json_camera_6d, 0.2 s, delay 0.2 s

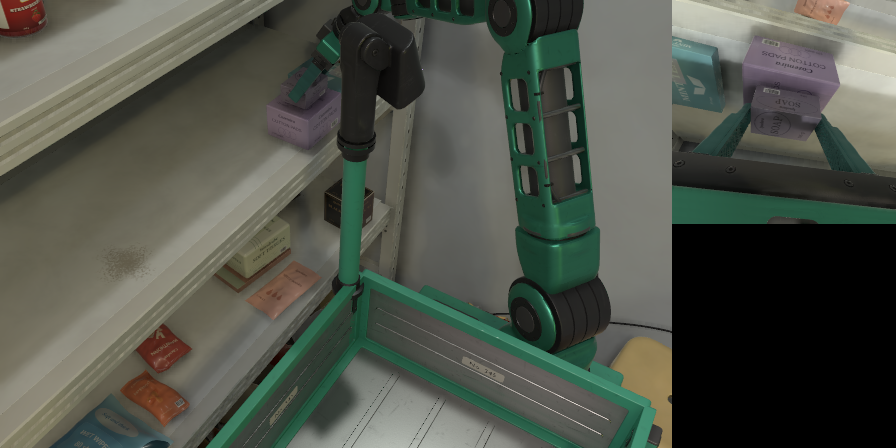R -62 -302 1464, -49 44 75, -46 59 -66, 91. Camera 1343, 2 -73 -68
{"arm": {"position": [-0.062, -0.302, 1.464], "rotation": [0.735, 0.672, 0.086, -0.464, 0.592, -0.659], "gripper": 0.091}}

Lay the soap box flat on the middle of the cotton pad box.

{"arm": {"position": [-0.062, -0.298, 1.467], "rotation": [0.734, 0.673, 0.088, -0.464, 0.593, -0.659], "gripper": 0.086}}
